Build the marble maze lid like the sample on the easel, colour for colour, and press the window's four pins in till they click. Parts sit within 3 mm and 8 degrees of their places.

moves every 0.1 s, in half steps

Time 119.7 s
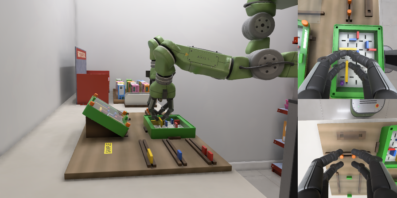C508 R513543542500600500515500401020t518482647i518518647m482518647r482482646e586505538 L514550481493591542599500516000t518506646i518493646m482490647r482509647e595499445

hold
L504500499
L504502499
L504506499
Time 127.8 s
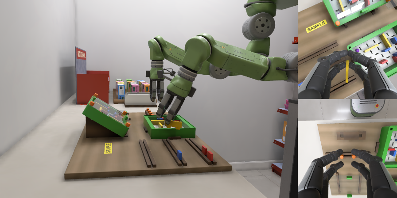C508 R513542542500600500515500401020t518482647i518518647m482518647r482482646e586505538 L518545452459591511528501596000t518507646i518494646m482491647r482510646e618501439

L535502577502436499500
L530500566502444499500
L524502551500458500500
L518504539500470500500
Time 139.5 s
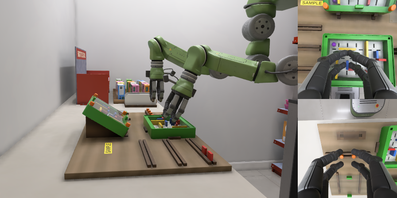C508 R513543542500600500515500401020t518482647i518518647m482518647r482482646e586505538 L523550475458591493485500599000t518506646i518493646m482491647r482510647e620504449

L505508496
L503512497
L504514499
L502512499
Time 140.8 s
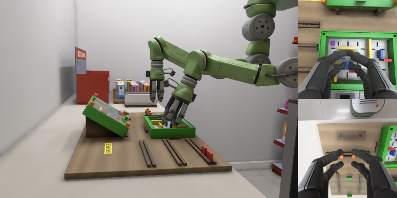C508 R513542542500600500515500401020t518482647i518518647m482518647r482482646e586505538 L524554475458591493485500599000t518506646i518493646m482491647r482510647e620506448

Lt500507501i500493501m500496500r500504500
Lt500507501m500495500r500504500
Lm500496500
hold
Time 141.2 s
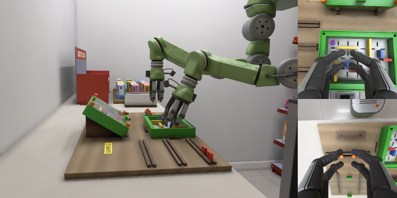C508 R513542542500600500515500401020t518482647i518518647m482518647r482482646e586505538 L524554475458591493485500599011t518514647i518487647m482486647r482514647e621506448

Lm500499500
L502496499
L502488499
L501478498500502500500t500501500i500498500m500499500r500501500
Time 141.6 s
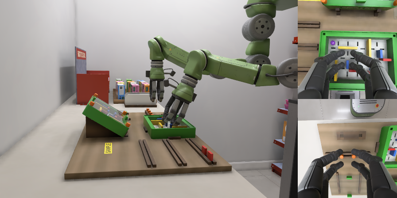C508 R513542542500600500515500401020t518482647i518518647m482518647r482482646e586505538 L524554475458591493485500599012t518514647i518486647m482486647r482514647e620505448

L500474492500506500500
L499474482500512500500
L497482470500522500500
L497494453500532500500
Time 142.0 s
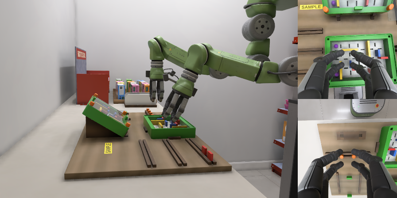C508 R513543542500600500515500401020t518482647i518518647m482518647r482482646e586505538 L523548471458591497495500600015t518515647i518485647m482485647r482515647e621504446

L499500434500546500500
L501500418500558500500
L508498408500566500500
L517498403500570500500
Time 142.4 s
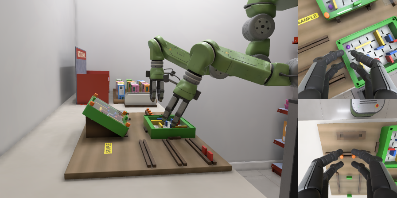C508 R513542542500600500515500401020t518482647i518518647m482518647r482482646e586505538 L523549455461591515535500594015t518515647i518484647m482485647r482515647e624506440

L527498402500572500500
L536500404500574500500
L546500407500574500500
L549500412498572501500
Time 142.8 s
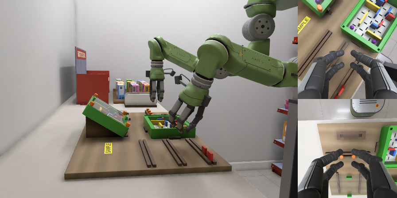C508 R513542542500600500515500401020t518482647i518518647m482518647r482482646e586505538 L530549437472590532575500567015t518515647i518484647m482485647r482515647e621504433

L549500425498564501500
L547504440499552498500
L541510455498540499500
L530516468498530499500
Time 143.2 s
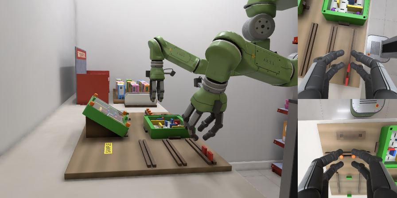C508 R513542542500600500515500401020t518482647i518518647m482518647r482482646e586505538 L541550421488590541597501525015t518515647i518484647m482485647r482515647e618502427

L518516482499518498500
L508512493499508498500
L504506499
hold
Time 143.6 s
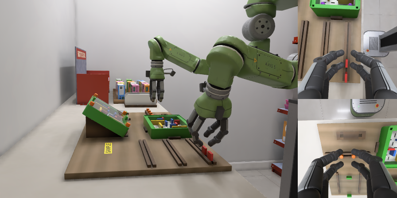C508 R513542542500600500515500401020t518482647i518518647m482518647r482482646e586505538 L543552418493591542599500517015t518515647i518484647m482485647r482515647e617503426

hold
hold
hold
L501502502
L499506502500502500500
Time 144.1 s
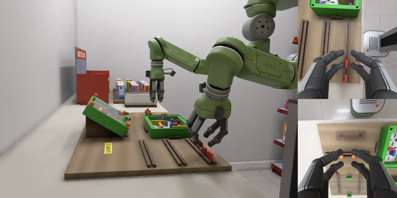C508 R513542542500600500515500401020t518482647i518518647m482518647r482482646e586505538 L543553419493591542599500517015t518515647i518484647m482485647r482515647e617503426

L499510502
L501512502
L502510499
L502508499t500497500i500503500m500503500r500496500
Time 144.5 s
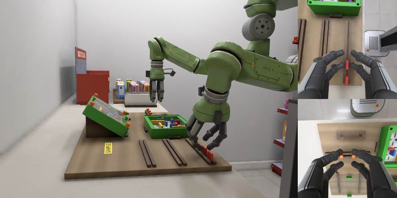C508 R513542542500600500515500401020t518482647i518518647m482518647r482482646e586505538 L543556419493591542599500516015t518515647i518484647m482485647r482515647e617504426

Lt500495500i500505500m500505500r500494500
Lt500495500i500505500m500505500
L502498501t500495500i500505500m500506500r500494500
Lt500495500i500505500m500506500r500494500
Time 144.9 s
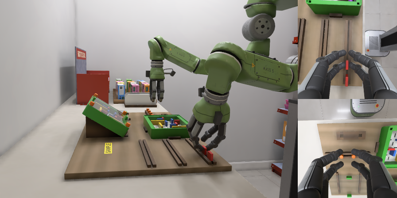C508 R513542542500600500515500401020t518482647i518518647m482518647r482482646e586505538 L543556419493591542599500516003t518509647i518490647m482489647r482510648e617504426

Lt500495500i500505500m500501500r500499500
L502496499t500496500i500505500m500500499r500499499
L502486499t500497498i500504497m500508496r500492496
L502474501t500495496i500509495m500513494r500486494
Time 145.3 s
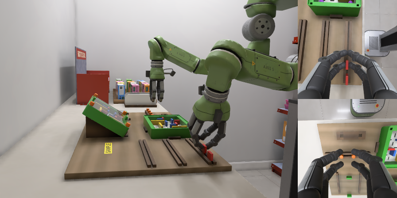C508 R513542542500600500515500401020t518482647i518518647m482518647r482482646e586505538 L543554419493591542599500516000t518506647i518493647m482490647r482509647e617503426

L500458508500496500500t500498498i500504497m500508497r500492497
L494450516500488500500
L488462529500478500500i500503499
L481482543500468500500
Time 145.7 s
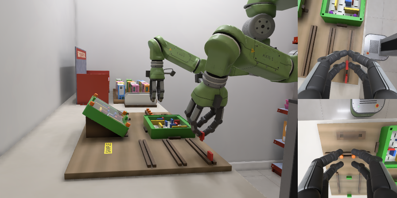C508 R513542542500600500515500401020t518482647i518518647m482518647r482482646e586505538 L540546423488591540596500528000t518506646i518493646m482490647r482509647e618500428

L474494560500454500500
L467498572500442500500
L462498584501434502500
L460498591501428502500
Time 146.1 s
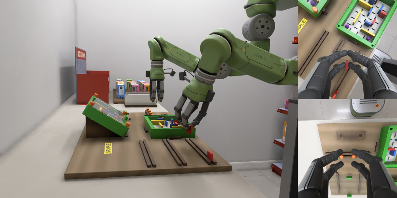C508 R513542542500600500515500401020t518482647i518518647m482518647r482482646e586505538 L532545440472591531574500567000t518506646i518493646m482490647r482509647e623504434

L460498591501426502500
L460498589501428502500
L460498589501428502500
L461498587501430502500
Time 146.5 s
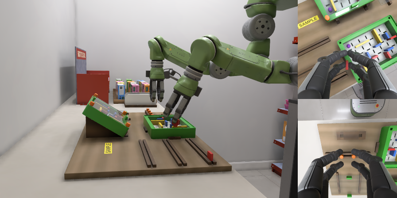C508 R513542542500600500515500401020t518482647i518518647m482518647r482482646e586505538 L522545459460591511528500596000t518506646i518493646m482490647r482509647e623504440

L467498579501436502500
L472498567501444502500
L479500550501458502500
L487502535501470502500
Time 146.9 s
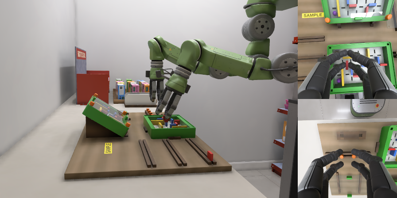C508 R513543542500600500515500401020t518482647i518518647m482518647r482482646e586505538 L516546472458591496491500600000t518506646i518493646m482490647r482509647e615502448

L494510521501482502500
L498518509501492502500
L502516501
L504512499
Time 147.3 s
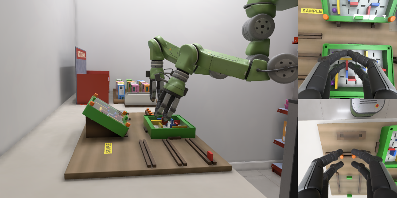C508 R513543542500600500515500401020t518482647i518518647m482518647r482482646e586505538 L515549474458590493485500599000t518506646i518493646m482490647r482509647e613502450

L502506499500500500500
hold
hold
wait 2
L506500498
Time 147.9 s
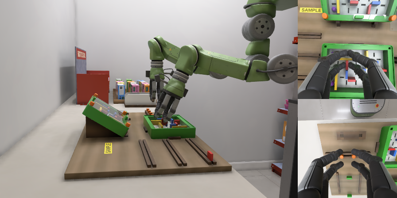C508 R513543542500600500515500401020t518482647i518518647m482518647r482482646e586505538 L515550474458591493485500599000t518506646i518493646m482490647r482509647e613502450

L506502498
L506508498
L504512499
L502514499
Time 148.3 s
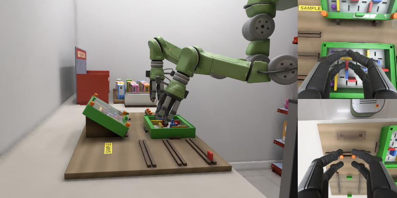C508 R513542542500600500515500401020t518482647i518518647m482518647r482482646e586505538 L516551474458591493485500599000t518506646i518493646m482490647r482509647e614503450

L502512499
L504510499
L504506499
hold
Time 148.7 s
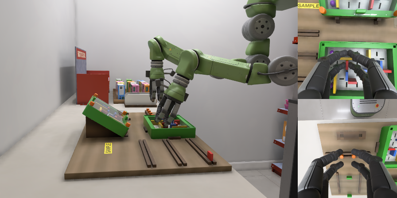C508 R513543542500600500515500401020t518482647i518518647m482518647r482482646e586505538 L516554474458591493485500599000t518506646i518493646m482490647r482509647e614504450

hold
L501498498
hold
hold
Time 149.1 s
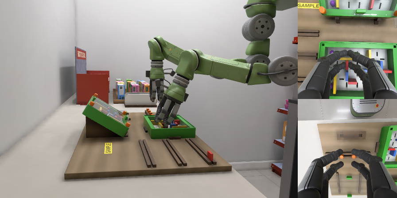C508 R513543542500600500515500401020t518482647i518518647m482518647r482482646e586505538 L516554474458591493485500599000t518506646i518493646m482490647r482509647e614504450

L502500499
L502502499
L504504499t500499500i500502499m500506498r500494498
Lt500503500i500498500m500501499r500499499
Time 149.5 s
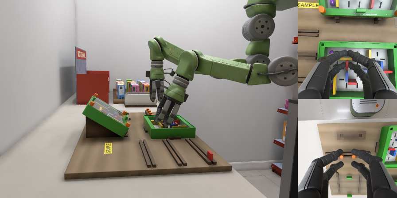C508 R513543542500600500515500401020t518482647i518518647m482518647r482482646e586505538 L516555474458591493485500599000t518506646i518493646m482490647r482509647e614504450

Lt500507500i500494500m500497499r500504499
Lt500507500i500493500m500496499r500505499
Lm500496500
Lm500498500
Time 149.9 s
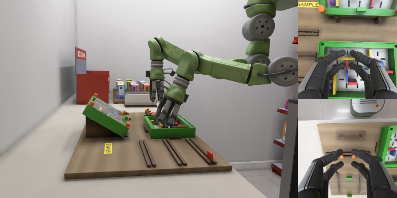C508 R513542542500600500515500401020t518482647i518518647m482518647r482482646e586505538 L516555474458591493485500599010t518513646i518487646m482487646r482513646e614504450

L501490498
L501480498t500502500i500498500m500498500r500502500
L502472499
L502470499
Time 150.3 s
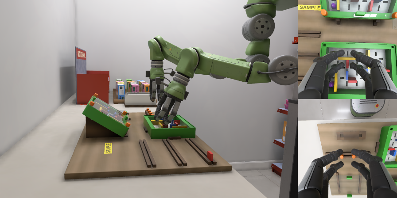C508 R513543542500600500515500401020t518482647i518518647m482518647r482482646e586505538 L516551474458591493485500599014t518515646i518485646m482485646r482515646e614503450

L502478493500504500500
L504490484500510500500
L508498471500520500500
L511500453500530500500
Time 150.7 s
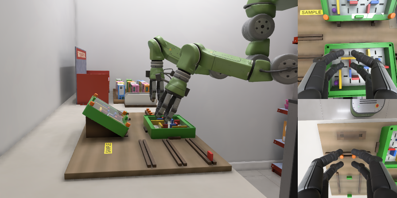C508 R513543542500600500515500401020t518482647i518518647m482518647r482482646e586505538 L516549471458591496493501600015t518516646i518484646m482484646r482516646e616503448

L517498432500542500500
L525500415500554500500
L530498404500562500500
L535498394500570500500
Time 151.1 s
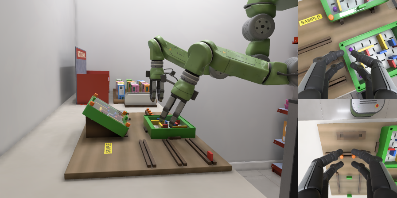C508 R513542542500600500515500401020t518482647i518518647m482518647r482482646e586505538 L521548454459590513531500595015t518516646i518484646m482484646r482516646e623505440

L543500391499574498500
L547502392499574498500
L550500393500574500500
L553500397498572501500
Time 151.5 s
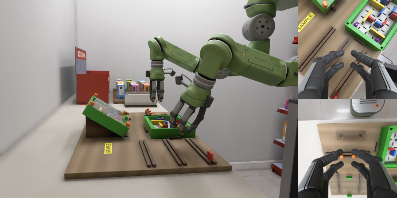C508 R513542542500600500515500401020t518482647i518518647m482518647r482482646e586505538 L531549431472590533576500565015t518516646i518484646m482484646r482516646e622504432

L552500407498564499500
L550502421498556499500
L541508440498546499500
L531516457499534498500
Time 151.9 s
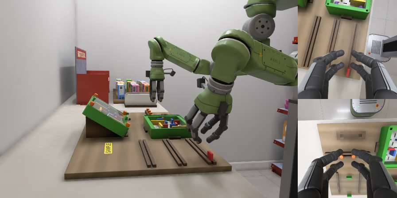C508 R513542542500600500515500401020t518482647i518518647m482518647r482482646e586505538 L542549414487590541596501528015t518516646i518484646m482484646r482516646e617501425

L519518473499520496500
L509514489498510499500
L505508496
hold
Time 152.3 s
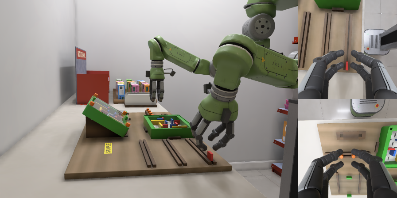C508 R513542542500600500515500401020t518482647i518518647m482518647r482482646e586505538 L544552410492591542598501518015t518516646i518484646m482484646r482516646e616501423

Le491538497
L501498502
hold
hold
hold
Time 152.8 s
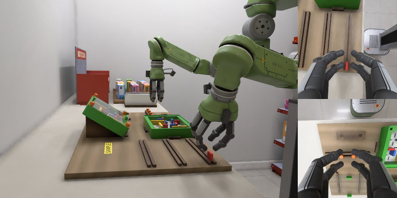C508 R513542542500600500515500401020t518482647i518518647m482518647r482482646e586505538 L544553410492591541598500518015t518516646i518484646m482484646r482516646e616501423

hold
L502502501500502500500
L501506502500504500500
L501510502
L501512502500502500500
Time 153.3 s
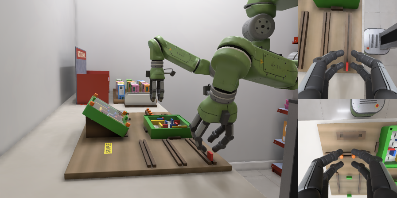C508 R513542542500600500515500401020t518482647i518518647m482518647r482482646e586505538 L544554410493591541599500516015t518516646i518484646m482484646r482516646e615502423

L502510501
L502506499t500498500i500501500m500502500r500498500
Lt500496500i500504500m500504500r500495500
Lt500496500m500504500
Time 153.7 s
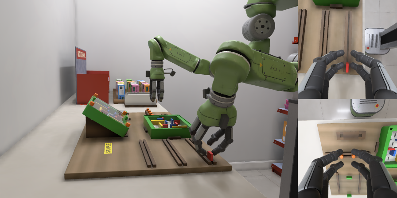C508 R513542542500600500515500401020t518482647i518518647m482518647r482482646e586505538 L544556410493591542599500516013t518514646i518485646m482485646r482514646e615503423

Lt500496500m500505500r500495500
Lt500496500i500504500m500505500r500495500
Lt500496500m500505500r500495500
Lt500496500i500504500m500501500r500500499
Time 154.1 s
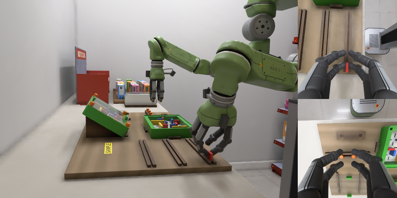C508 R513542542500600500515500401020t518482647i518518647m482518647r482482646e586505538 L544556410493591542599500516003t518509646i518490646m482490647r482510647e615503423

Lt500496500i500504500m500500499r500500499
L502498501t500496500i500504500
L502486501i500504500
L502472501t500498499i500503499m500504499r500497499
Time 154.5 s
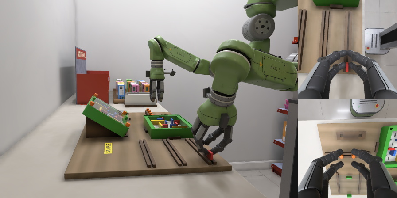C508 R513542542500600500515500401020t518482647i518518647m482518647r482482646e586505538 L544555410493591542599500516000t518506647i518492647m482489646r482511646e615502423

L498458509t500498498i500504497m500506498r500495498
L493450519
L485462536t500497498i500505498m500506498r500494498
L477482555
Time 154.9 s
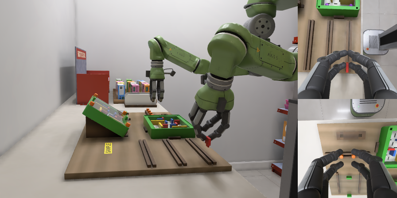C508 R513542542500600500515500401020t518482647i518518647m482518647r482482646e586505538 L542546414493591541599500516000t518506646i518493646m482491646r482510646e615497424

L465494573t500497499
L456496590
L452498604
L449498611
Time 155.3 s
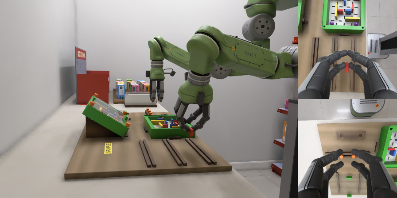C508 R513542542500600500515500401020t518482647i518518647m482518647r482482646e586505538 L533545433494591541599500516000t518506646i518493646m482491646r482510646e610497429

L447498611
L449498609
L454498597
L461500580
